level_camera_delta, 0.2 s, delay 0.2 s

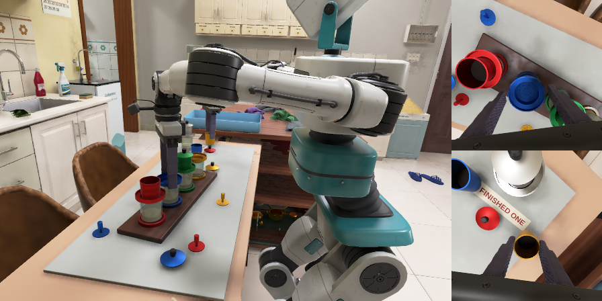R -60 378 1341, 0 100 0, -37 0 93, 49. L -146 335 731, 0 100 0, -37 0 93, 87. Base. Camera 439, 1 32 95, 100 -4 0

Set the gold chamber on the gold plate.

R497448451500500500494 L504475492500500500460 B500500500
